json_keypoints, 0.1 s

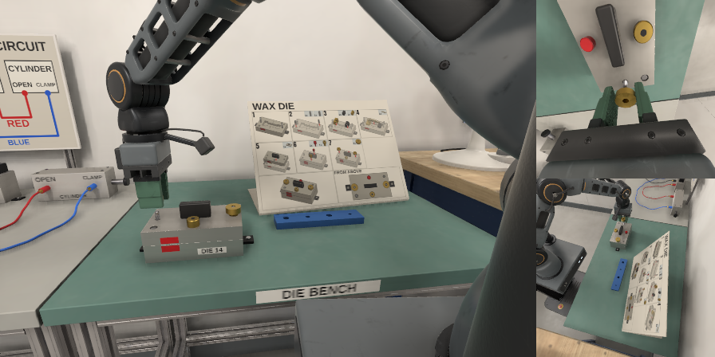R 356 432 104, 0 0 -100, -99 -11 0, 29. Base. Camera -90 234 276, 95 -2 -30, -2 -100 -1
{"arm": {"points": [356.9, 431.9, 224.3, 380.7, 434.6, 104.2, 332.0, 429.4, 104.4]}, "base": [0.0, 0.0, 0.000]}

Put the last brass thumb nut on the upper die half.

{"arm": {"points": [357.0, 431.4, 216.8, 366.4, 432.7, 96.8, 346.6, 430.6, 96.8]}, "base": [0.1, 0.0, 0.000]}
